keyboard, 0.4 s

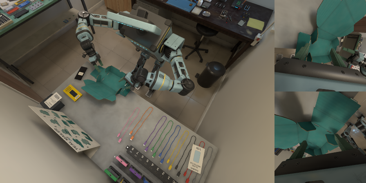R -321 931 683, 33 87 -38, 1 40 92, 94. L -108 897 501, -66 75 8, -66 -62 42, 71. Base. Camera 1883, -1 90 44, 100 1 0

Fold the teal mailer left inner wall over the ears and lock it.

R> d8 r9 s12 i16 e23 l2 z6 L> d17 f33 s26 i2 q2 j10 z33
